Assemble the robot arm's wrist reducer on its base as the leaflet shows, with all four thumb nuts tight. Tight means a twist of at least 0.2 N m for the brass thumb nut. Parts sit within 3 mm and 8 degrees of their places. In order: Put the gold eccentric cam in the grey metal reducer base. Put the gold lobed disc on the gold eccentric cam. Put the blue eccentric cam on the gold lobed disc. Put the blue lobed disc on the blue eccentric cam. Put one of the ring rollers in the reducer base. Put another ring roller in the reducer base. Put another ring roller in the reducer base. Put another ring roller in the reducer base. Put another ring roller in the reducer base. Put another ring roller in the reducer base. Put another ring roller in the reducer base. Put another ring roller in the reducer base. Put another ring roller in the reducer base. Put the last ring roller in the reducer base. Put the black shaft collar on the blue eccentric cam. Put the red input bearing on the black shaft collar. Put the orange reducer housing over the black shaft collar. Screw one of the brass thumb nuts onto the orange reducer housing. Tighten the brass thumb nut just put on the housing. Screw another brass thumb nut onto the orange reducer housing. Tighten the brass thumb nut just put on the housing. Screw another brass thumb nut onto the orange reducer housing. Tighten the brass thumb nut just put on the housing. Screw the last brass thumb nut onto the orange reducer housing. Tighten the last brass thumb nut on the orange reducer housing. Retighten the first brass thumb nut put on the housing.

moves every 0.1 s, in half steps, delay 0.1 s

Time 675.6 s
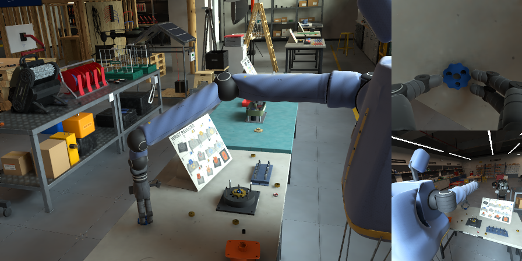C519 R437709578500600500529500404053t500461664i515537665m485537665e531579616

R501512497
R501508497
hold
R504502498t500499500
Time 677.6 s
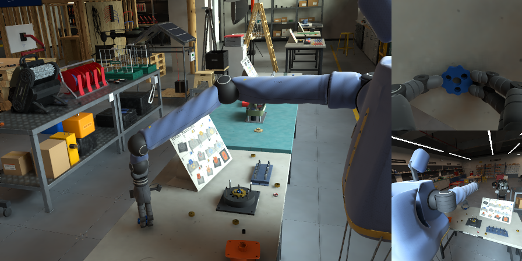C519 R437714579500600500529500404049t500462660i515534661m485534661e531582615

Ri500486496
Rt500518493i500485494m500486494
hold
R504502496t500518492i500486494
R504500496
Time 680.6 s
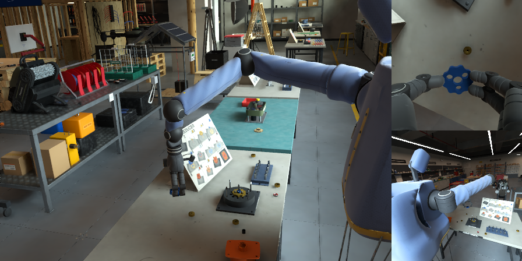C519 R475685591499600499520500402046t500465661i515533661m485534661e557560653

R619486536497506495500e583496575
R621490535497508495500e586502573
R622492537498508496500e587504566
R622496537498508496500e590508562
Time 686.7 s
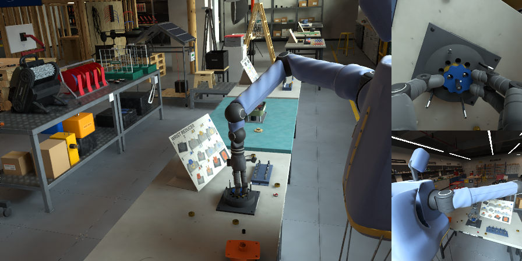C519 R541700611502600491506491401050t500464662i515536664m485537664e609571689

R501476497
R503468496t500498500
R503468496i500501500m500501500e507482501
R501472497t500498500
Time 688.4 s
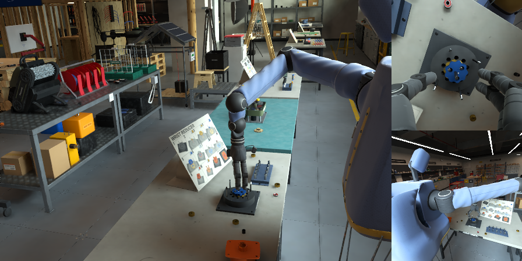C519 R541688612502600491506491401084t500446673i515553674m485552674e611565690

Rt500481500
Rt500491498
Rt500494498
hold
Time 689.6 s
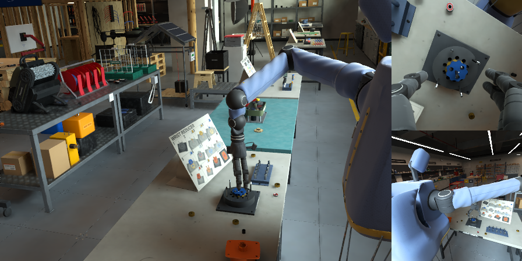C519 R541685612502600491508491401121t500426677i515570678m485569678e613564690

R510486511496492500500t500507500i500489500m500489500
R511486512496490500500t500508500i500489500m500488500
R510488515496490500500t500508500i500489500m500488500
R511488517494488501500t500509500i500489500m500488500
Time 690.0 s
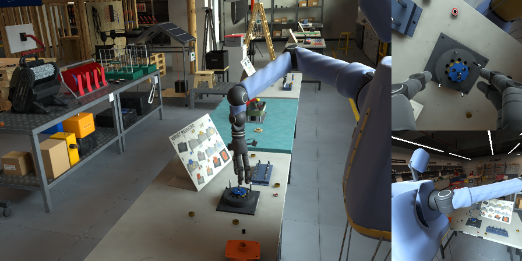C519 R543682615503599488513488402100t500434677i515557678m485556678e618563692

R513490521494486501500t500509500i500488500m500488500e539500511
R514492522494486501500t500509500i500488500m500488500e539500511
R513492525491486500500t500509500i500488500m500488500e541504511
R514494527491484500500t500511500i500488500m500488500
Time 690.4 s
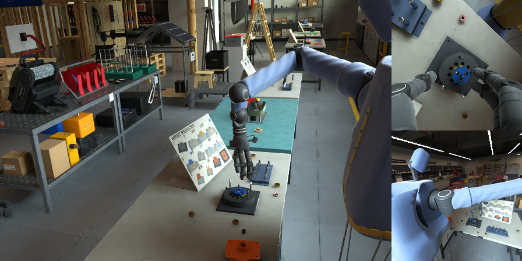C519 R545681620504598483524482405072t500446677i515541678m485540678e625563694

R515496526492482502500t500511500i500487500m500488500
R515498526492482502500t500512500i500487500m500487500
R515498526492484502500t500512500i500487500m500487500
R515500526490484503500t500513500i500488500m500493500
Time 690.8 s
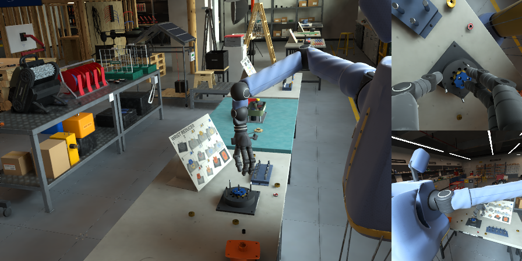C519 R548680626505597477537477410044t500460677i515527679m485525678e634565696

R515500526490482503500t500513500i500494500m500494500
R516502528490482503500t500513500i500496500
R515502526492484502500t500506499i500498499m500499499
R515502526493484504500t500506498i500493498m500493498
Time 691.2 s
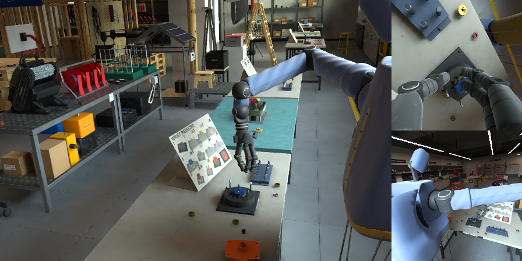C519 R551681632506595471547472416022t500474677i515518679m485518678e641567697

R514504527491484505500t500504500i500499500m500499500e526506503
R515506526490484503500t500505499i500497499m500497499e525502505
R515506526491484505500t500511496i500493497m500493497
R514504524491484505500t500501500i500501500m500501500
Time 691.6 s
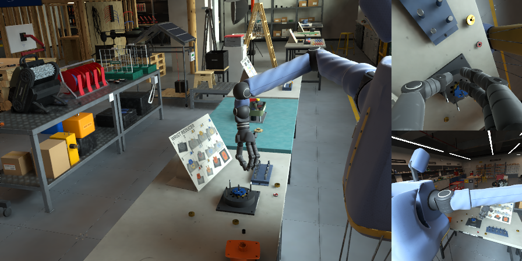C519 R554682639508593464559467426011t500481676i515514677m485515677e647568698

R517506525491486505500i500504501m500503501
R515508526491486505500t500496503m500505502
R515508526491484505500
R514508524491484505500
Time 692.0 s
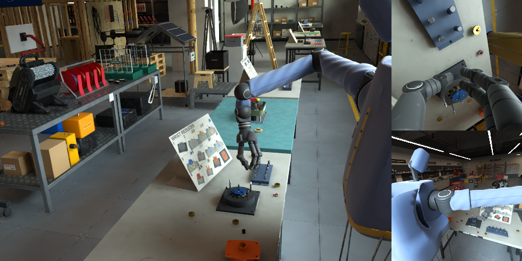C519 R558684644509591459568464436012t500482676i515516678m485516677e652570698

R514510522491486505500
R514512524494488505500
R514512522494488505500
R513510521494488505500
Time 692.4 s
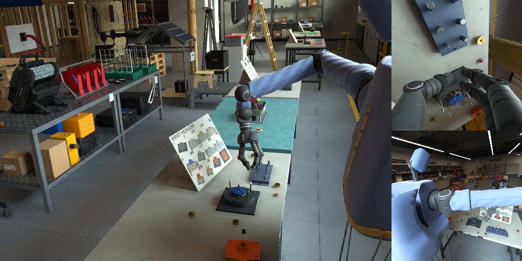C519 R561687650510588454575463445012t500481677i515517678m485516678e654571698

R511510517494488505500
R510512515493490504500
R509514513495492503500
R509514513495492503500
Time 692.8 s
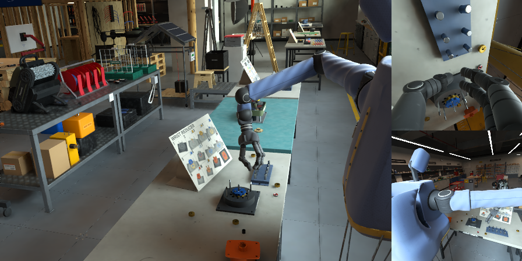C519 R563690654511586450581463454012t500481677i515517678m485516678e655573698

R507512510496494504500
R506510508497494504500e493498499
R505510506
R502510504498498501500
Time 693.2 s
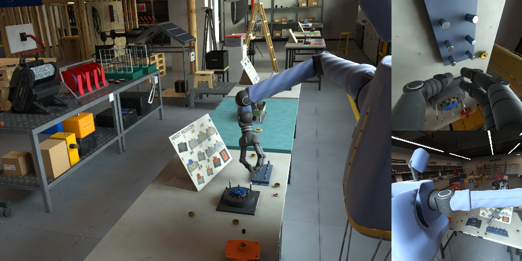C519 R564693656511585448583464458012t500481677i515517678m485516678e655573698

R504510500498498501500
R502508499
R502508499
R502506499
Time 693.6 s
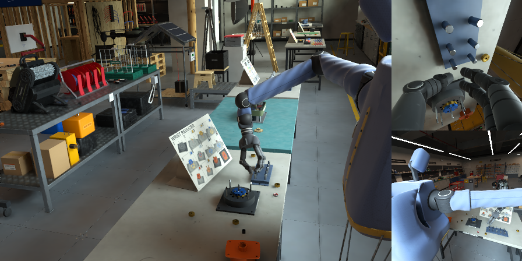C519 R564696657511584447584464460012t500481677i515517678m485516678e654574698

R501502497
hold
hold
hold
R503502501
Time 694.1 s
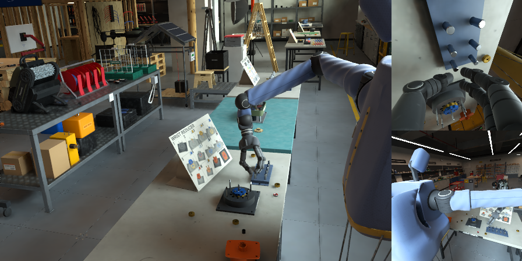C519 R564697657511584447584464460012t500481677i515517678m485516678e654574698

R504510504501500502500
R504514504
R503512501
R501508497
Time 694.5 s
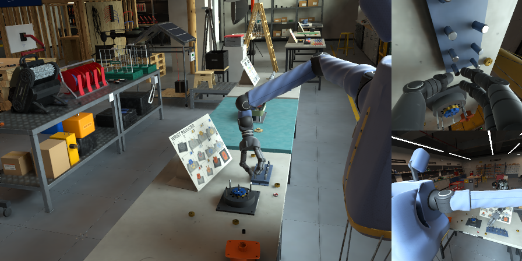C519 R565700659511584448584464460012t500481677i515517678m485516678e654575698

R503506496
hold
hold
Rt500505500i500497501m500497501
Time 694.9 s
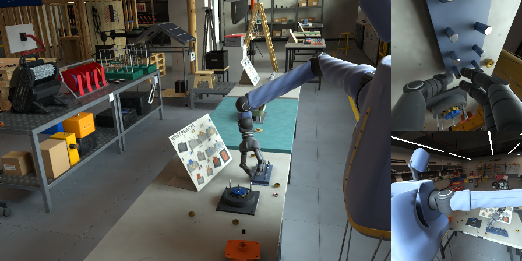C519 R565701658511585448584464460012t500481677i515517678m485516678e653575698

Ri500496501m500496501
Rt500506500i500495500m500495500
Rt500505500i500494500m500494500
Rt500500499i500499499m500494499
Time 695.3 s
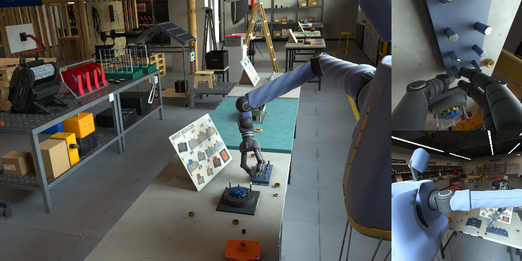C519 R565701658511585448584464460005t500486677i515514679m485512678e653575698

Rt500502499i500497499m500499500
Rt500505497i500495497m500499498
Rt500507498m500499499
R501496497i500494498
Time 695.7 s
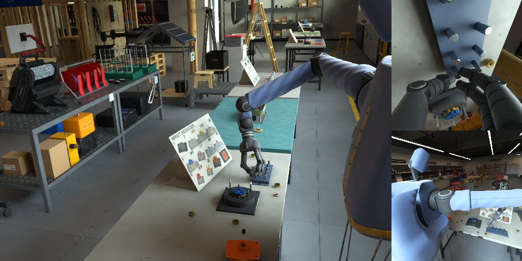C519 R565701658511585448584464460002t500487676i515514678m485509677e653575698

R501490497
R501484497
R501476497t500504498
R503472496
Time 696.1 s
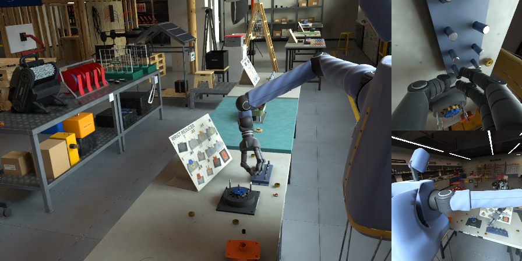C519 R565700659511585448584465460000t500488677i515514679m485508677e654575698

R501466497
R501462497
R501462497
R501468497
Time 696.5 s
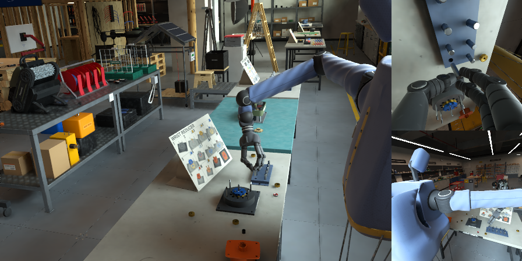C519 R565693658510585448584465460000t500488676i515514679m485508677e656574698

R501478497
hold
hold
hold
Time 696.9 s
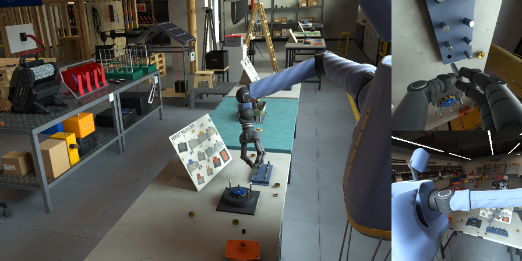C519 R565689658511585448584465460000t500488676i515514679m485508677e658573698

R500478491500496500500e490490498
R497456481503490501500e486478498
R487440457506476504500
R481438431509460504500
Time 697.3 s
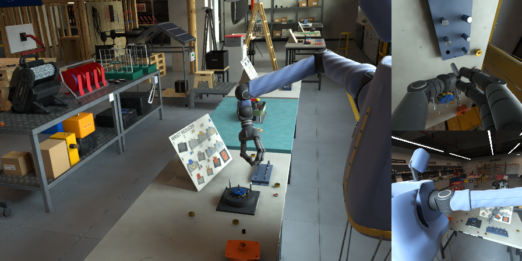C519 R564684656513585449587466464000t500488676i515514679m485508677e657571698

R471446407510444502500
R465454395510434502500e360448477
R466470394508434498500e346458466
R471482398504438496500e350472460
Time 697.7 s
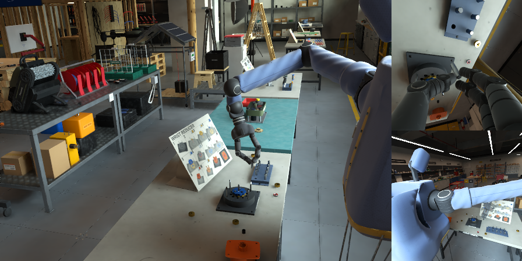C519 R558674637529589465595470501000t500488676i515514679m485508677e637562696

R474494404502442495500e351478450
R475504410498444492500
R474512412497446490500
R474528417495452491500
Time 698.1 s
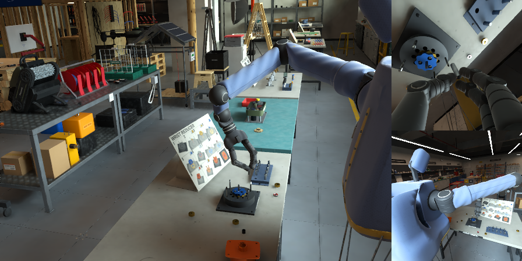C519 R552674618545587481585465540000t500488676i515514679m485508677e604556686

R478546426495458491500e376516428
R487552448496470493500e408510441
R495546473498486496500e443500459
R500528491t500503499i500493497e473496478
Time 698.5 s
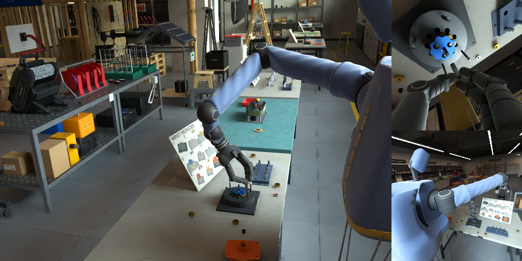C519 R548682605554584492569462561000t500488676i515514679m485508677e578557671

R503508496498500501500e491496491
hold
R501496497501500502500
hold
